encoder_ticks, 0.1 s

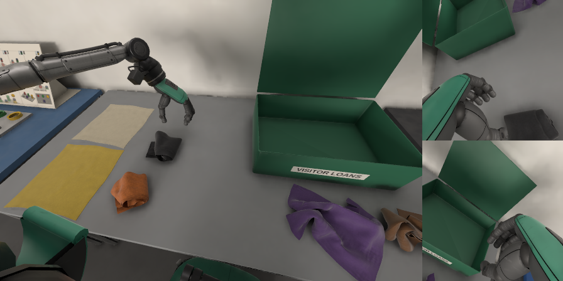R joints 90 80 -43 120 87 -88 30, 444 -301 370, 9 1 -100, 98 16 9, 32, tips 15 23 124, 21 70 126, 4 70 125, -12 71 122, -27 73 109. L joints 107 67 -103 94 113 -70 -41, 492 293 129, -17 16 -97, -40 89 22, 56, tips 15 -11 124, 21 -83 125, 4 -83 125, -13 -83 122, -27 -85 109. Torso joints 231. Base. Head 19 40. Camera 140 28 481, 63 25 -74, 32 -95 -5
3078,2962,1560,3415,3042,1042,2386,32,15,23,124,21,70,126,4,70,125,-12,71,122,-27,73,109,3270,2810,876,3115,3334,1254,1579,56,15,-11,124,21,-83,125,4,-83,125,-13,-83,122,-27,-85,109,231,0,0,2048,2264,2505

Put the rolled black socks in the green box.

3076,2962,1559,3415,3041,1043,2386,31,15,23,124,21,69,126,4,70,125,-12,71,122,-27,73,109,3267,2823,864,3155,3290,1255,1561,58,15,-11,124,21,-83,125,4,-83,125,-13,-83,122,-27,-86,109,232,0,0,2048,2263,2505
